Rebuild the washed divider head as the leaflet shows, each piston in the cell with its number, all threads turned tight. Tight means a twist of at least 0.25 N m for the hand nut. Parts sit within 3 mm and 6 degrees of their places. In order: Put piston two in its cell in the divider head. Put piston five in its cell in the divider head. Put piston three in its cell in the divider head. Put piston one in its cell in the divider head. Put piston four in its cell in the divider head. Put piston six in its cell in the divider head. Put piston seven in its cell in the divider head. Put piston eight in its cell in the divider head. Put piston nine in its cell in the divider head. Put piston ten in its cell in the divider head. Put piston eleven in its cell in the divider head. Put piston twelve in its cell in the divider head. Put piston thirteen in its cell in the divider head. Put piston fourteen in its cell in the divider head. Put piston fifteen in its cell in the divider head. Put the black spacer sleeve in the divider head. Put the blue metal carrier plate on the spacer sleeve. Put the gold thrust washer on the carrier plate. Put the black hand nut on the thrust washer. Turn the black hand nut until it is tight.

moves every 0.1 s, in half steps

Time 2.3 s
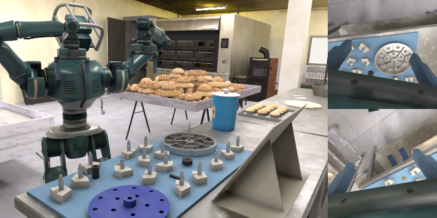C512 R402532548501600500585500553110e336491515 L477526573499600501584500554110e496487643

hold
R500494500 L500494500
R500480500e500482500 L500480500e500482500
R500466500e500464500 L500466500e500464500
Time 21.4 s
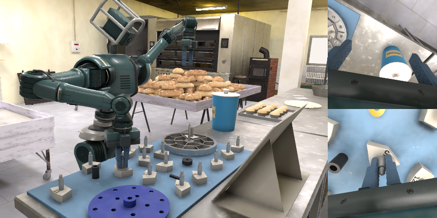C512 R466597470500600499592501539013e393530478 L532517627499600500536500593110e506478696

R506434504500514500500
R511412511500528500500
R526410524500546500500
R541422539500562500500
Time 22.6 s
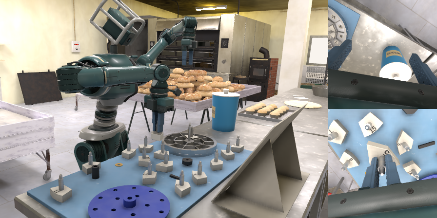C512 R497573499499600499568500427013e428523474 L532517627499600500536500593110e506478696

R573500569500572498500e589480518
R573500569500572498500
R573500569500572498500
R573502569500574500500
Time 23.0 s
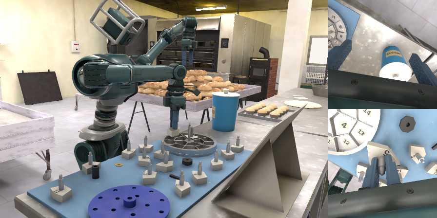C512 R511573511499600499530500404013e447520479 L532517627499600500536500593110e506478696

R573502571500574500500
R573504571500572498500
R572516567500568498500
R564532559500562498500
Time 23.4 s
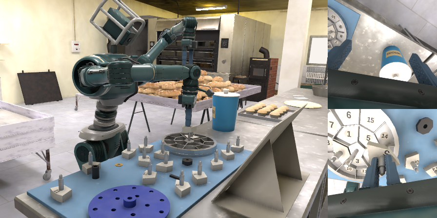C512 R529574527499600499472499404013e465520489 L532517627499600500536500593110e506478696

R541552539500542500500
R519562517500518498500
R504552504
R500534502
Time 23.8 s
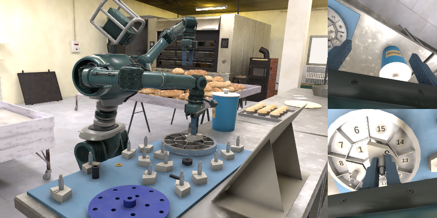C512 R534586532500600499454499411013e472525493 L532517627499600500536500593110e506478696

R500514500
hold
hold
hold
hold
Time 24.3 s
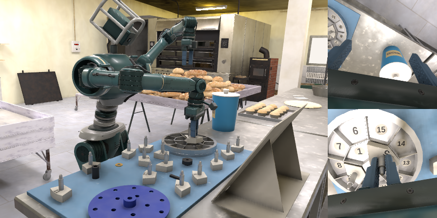C512 R534588532500600499455500411013e472526493 L532517627499600500536500593110e506478696

hold
R498500500
R498504502
R498506504502500500500
R498508504
R498508502e500498500
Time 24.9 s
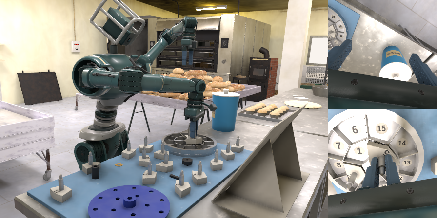C512 R534589533500600500455500411013e471526493 L532517627499600500536500593110e506478696

R498510500e500496500
R500510500
R500512500
R500510500
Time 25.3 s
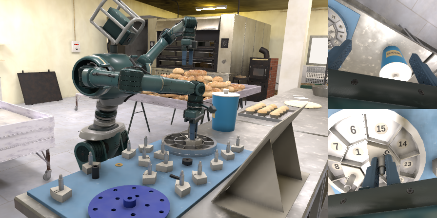C512 R534591533500600500455500411013e472526493 L532517627499600500536500593110e506478696

R500510500
R500510500
R500510500
R500508500
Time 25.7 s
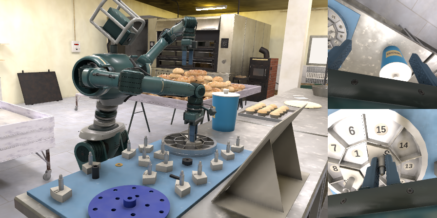C512 R534593533500600500455500411013e472527493 L532517627499600500536500593110e506478696

hold
R500502500
hold
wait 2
R500500500500500500512
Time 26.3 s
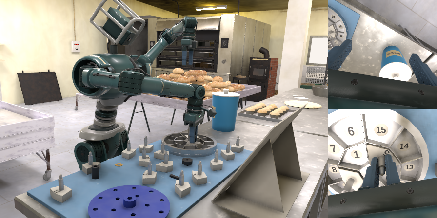C512 R534594533500600500455500411013e472528493 L532517627499600500536500593110e506478696

hold
hold
R500496500
R500482500
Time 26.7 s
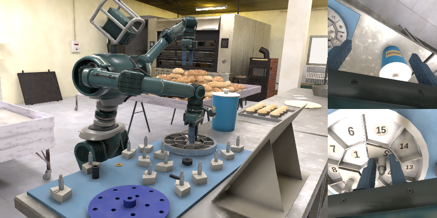C512 R534594533500600500455500411025e472528493 L532517627499600500536500593110e506478696

R500462500
R500438500
R496426496498498500515
R486440475498490500500
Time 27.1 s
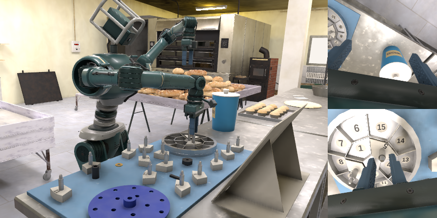C512 R534583533500600500455500411030e471523493 L532517627499600500536500593110e506478696

R471466450500480502500
R459486429500470502500
R453494421500464500500
R452500416500462500500
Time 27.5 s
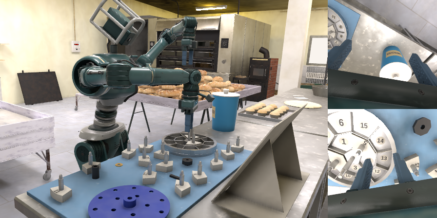C512 R526578520500600500473500404040e460521485 L532517627499600500536500593110e506478696

R454504419500462500500
R454510419500462500500
R454516417500460500500
R452520418500460502500
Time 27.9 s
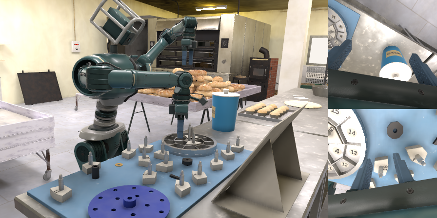C512 R516580503500600500501500400040e445524478 L532517627499600500536500593110e506478696

R453520421500462502500e439506482
R455516423500464500500e443500486
R461510431500468500500e445504488
R470506448500478500500
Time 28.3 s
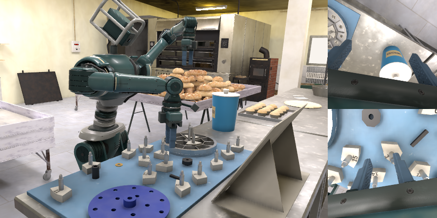C512 R507583489500600500524500403040e433525475 L532518627499600500536500593110e506478696

R482502469
R493502485
R498500496
hold
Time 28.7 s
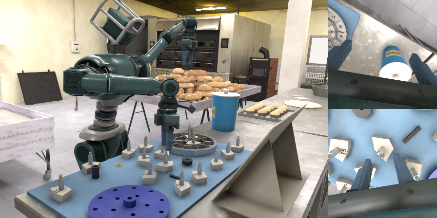C512 R504584483500600500531500405040e430526474 L532517627499600500536500593110e506478696

hold
R500514500498498500495
R498530500498498500491
R498552500
R498562500500502500495
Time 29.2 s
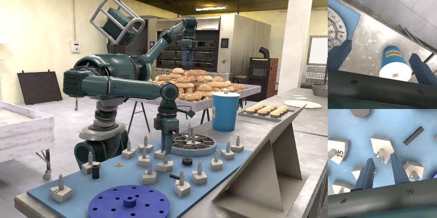C512 R503588483500600499531499405031e430527474 L532517627499600500536500593110e506478696

R498554500
R500536500
R500518500
hold
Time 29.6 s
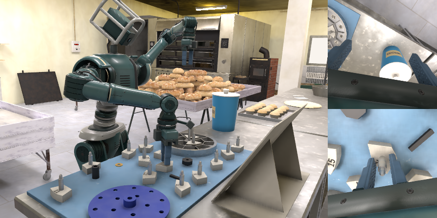C512 R503598483500600499531499405026e431530474 L532517627499600500536500593110e506478696

hold
R500500500500500500474
hold
hold
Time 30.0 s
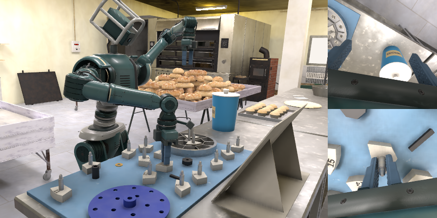C512 R503598483500600499531499405013e431530474 L532517627499600500536500593110e506478696

hold
R500496500
R500482500
R500460500500498498500
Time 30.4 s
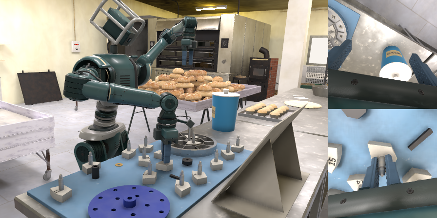C512 R503596483500600499531499405013e431530474 L532517627499600500536500593110e506478696

R502428504500496498500
R501404510500494500500
R506394522500492502500e506466502
R509398537500488502500e518462505
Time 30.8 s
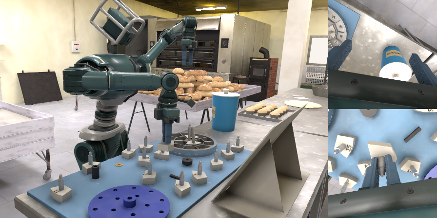C512 R504576486500600499536499407013e430525474 L532517627499600500536500593110e506478696

R516410559500486500500
R519428577500486500500
R524458594500486500500
R525484604500486500500
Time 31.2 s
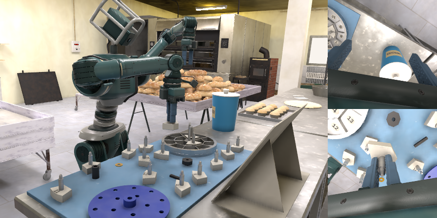C512 R508564500500600499544499410013e438519476 L532517627499600500536500593110e506478696

R527498608502486502500
R526500610502486500500e566482527
R526500610502488500500
R526500610500488500500
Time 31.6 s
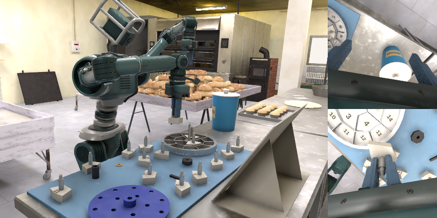C512 R514564525500600499553500415013e452515482 L532517627499600500536500593110e506478696

R528502610500486500500
R527502608502486500500
R523508600502488500500
R518518581500492498500
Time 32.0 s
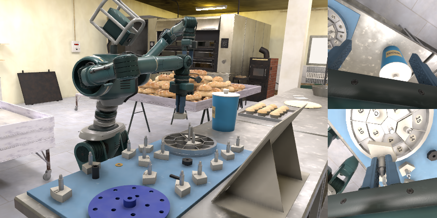C512 R520565547499600499561500421013e468514492 L532517627499600500536500593110e506478696

R513546549500496498500
R505572518
R500588502e506534498
R498586498
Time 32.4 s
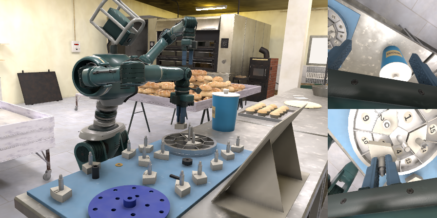C512 R521580551500600499562500421013e473519495 L532517627499600500536500593110e506478696

R498564500
R500540500
R500516500
R500504500
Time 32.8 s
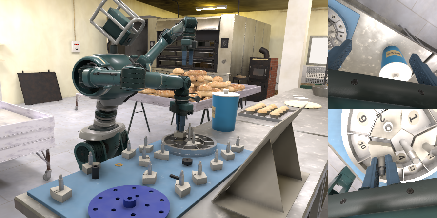C512 R521588551500600499562499421013e473524495 L532517627499600500536500593110e506478696

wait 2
R500500500
R502502500502500500500
R502506500
R502508500
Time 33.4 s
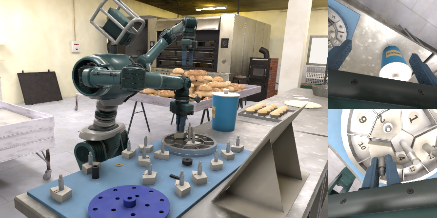C512 R521588551500600500562500421013e473524495 L532517627499600500536500593110e506478696

R502510500
R502510500
R500510500
R500510500
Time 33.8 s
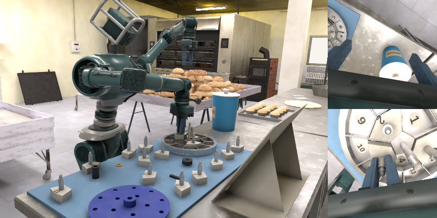C512 R522590551500600500562500421013e473526495 L532517627499600500536500593110e506478696

R500512502
R500512502
R500512500
R500510498
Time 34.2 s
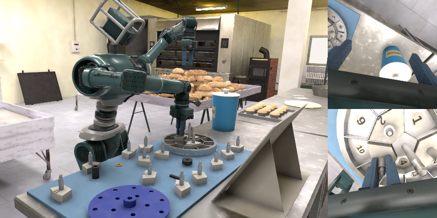C512 R521593551500600500562500421013e474527495 L532517627499600500536500593110e506478696

R500508500
R500506500
R500504500
hold
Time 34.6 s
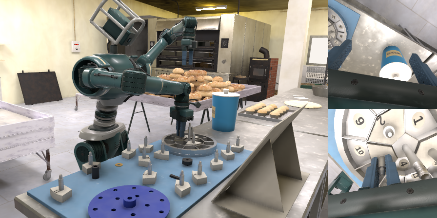C512 R521595551500600500562500421013e474528495 L532517627499600500536500593110e506478696

hold
hold
R500500500500500500512
hold
hold
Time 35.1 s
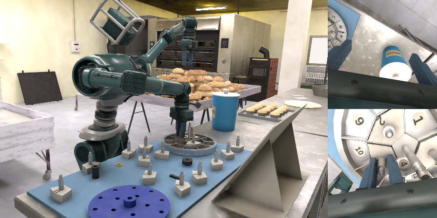C512 R521595551500600500562500421019e474528495 L532517627499600500536500593110e506478696

hold
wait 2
R500490500
R500474500
R500446500
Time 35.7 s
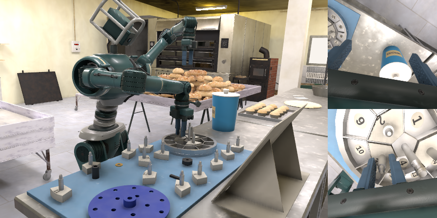C512 R521592551500600500562500421025e474527495 L532517627499600500536500593110e506478696

R500420500
R502410496500500500515
R505420492
R514442471500494502500
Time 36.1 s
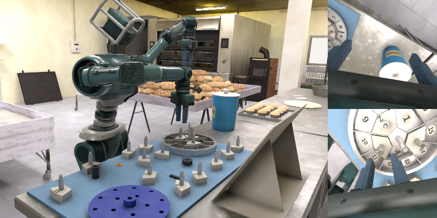C512 R522577550500600500562500421031e472519495 L532517627499600500536500593110e506478696

R530468442500486502500
R542488417500480500500
R547498405500476500500
R549502401500474500500
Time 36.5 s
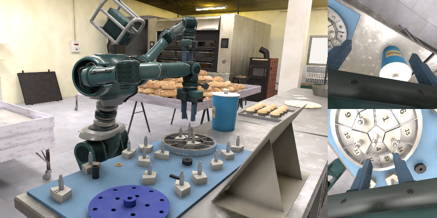C512 R529571535500600501571501430040e469519492 L532517627499600500536500593110e506478696

R551504401500474500500
R549512403500474498500
R549526407498474498500e504510502
R546540409498474498500
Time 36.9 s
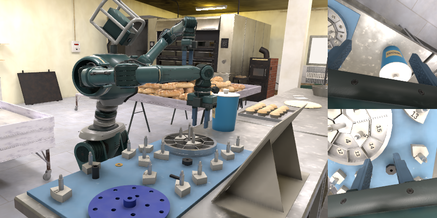C512 R539574515500600501583501444040e469521491 L532517627499600500536500593110e506478696

R546548411498474500500
R544546415500474500500
R542538419500476498500
R535526434498482498500
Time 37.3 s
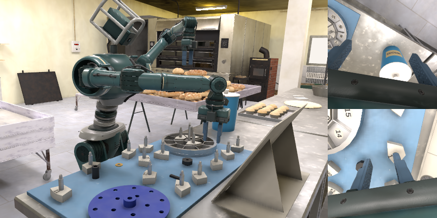C512 R548582496499600501592501460040e474526495 L532517627499600500536500593110e506478696

R525512458498490498500
R513504479
hold
R502500500
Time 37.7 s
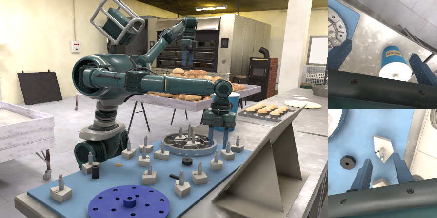C512 R551584490500600501593500464040e477528498 L532517627499600500536500593110e506478696

hold
hold
R500514498500500500495
R498530496498500500491
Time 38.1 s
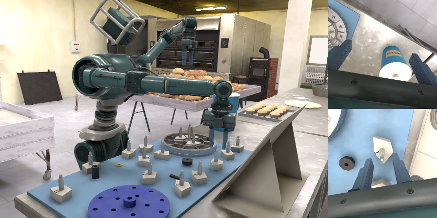C512 R551586490500600500593500464032e477528498 L532517627499600500536500593110e506478696

R496550496
R498558496500500500495
R498554498
R500536500500500500474
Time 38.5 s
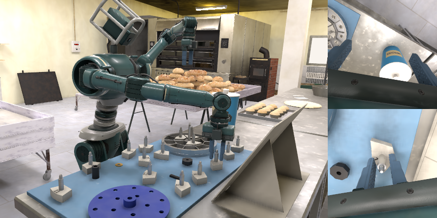C512 R551596489500600500593500464022e477533498 L532517627499600500536500593110e506478696

R500516500
hold
hold
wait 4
R500498500
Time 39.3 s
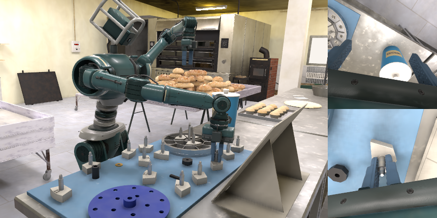C512 R551597489500600500593500464013e477534499 L532517627499600500536500593110e506478696

R500482500
R500460500500504500500
R500438504500520500500
R499428508500540500500
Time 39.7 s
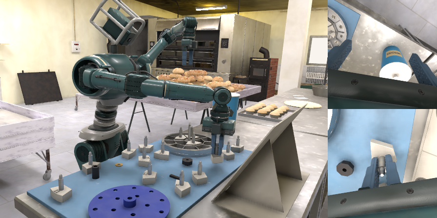C512 R550590489500600500591500459013e476531498 L532517627499600500536500593110e506478696

R499434516500558500500
R496444524500570500500
R494454534500576500500
R493458540500576500500
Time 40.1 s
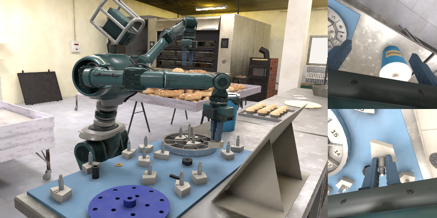C512 R550577495500600500557500418013e475525497 L532517627499600500536500593110e506478696

R493468546500578500500
R493476550500578500500
R492486554500578502500
R492492556500576502500e500488504
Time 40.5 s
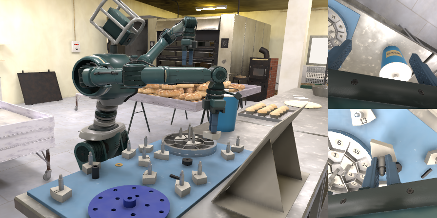C512 R548573506500600499505499400013e474522496 L532517627499600500536500593110e506478696

R490496557500578500500e500488502
R490498557500578500500e498490502
R490500557502578500500e502492504
R492500558500578500500
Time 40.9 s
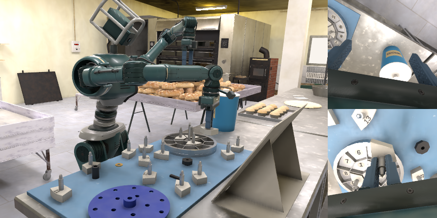C512 R546573518500600500451500413013e475519497 L532517627499600500536500593110e506478696

R492498556500578500500
R490498555500578500500
R490500557500578500500
R490502557500578502500
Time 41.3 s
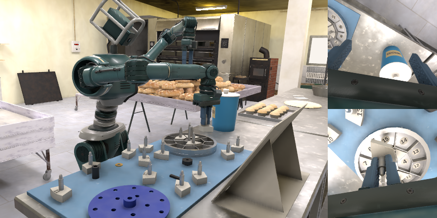C512 R545573530500600499412500452013e476518499 L532517627499600500536500593110e506478696

R492502558500578502500
R492504556500576500500
R490510555500570500500
R491520549500558500500
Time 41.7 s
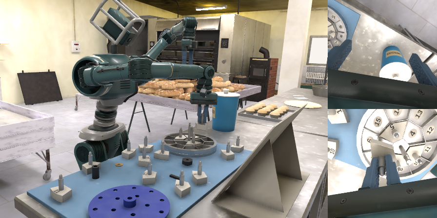C512 R543574540500600499400500497013e479517503 L532517627499600500536500593110e506478696

R494546534502536500500
R499566514
R500560500
R500536500500500500500
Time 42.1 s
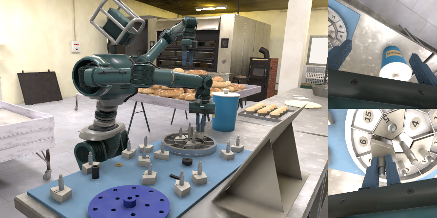C512 R543586544500600500401500512013e481522504 L532517627499600500536500593110e506478696

R500516500
hold
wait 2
R500500500
R500502500
